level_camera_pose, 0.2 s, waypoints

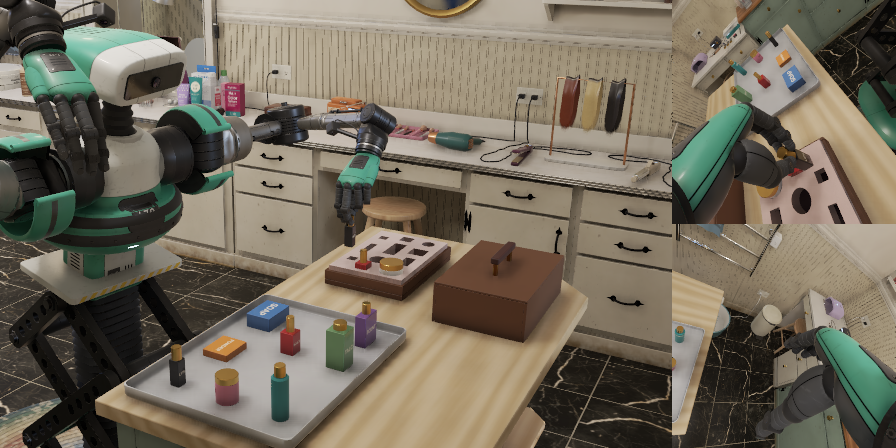R -332 261 1034, 0 100 0, 63 0 -77, 96, tips 15 -12 123, 21 106 124, 4 106 125, -13 107 122, -28 104 102. L 37 544 1637, 0 100 -2, 45 1 89, 7, tips 15 -37 123, 23 -56 124, 5 -61 125, -10 -43 56, -22 -42 51. Base. Camera 691, 0 32 95, 100 -1 0
R417565508500600500563500423096t500500500i500500500m500500500r500500500l500500500 L509636659500600498545501589007t500500500i500500500m500500500r500500500l500500500 B500500500

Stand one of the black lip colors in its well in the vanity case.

R417565508500600500564500423096 L511642664500600499546501589000t500485494i499506498m500512495r500501501l501501501
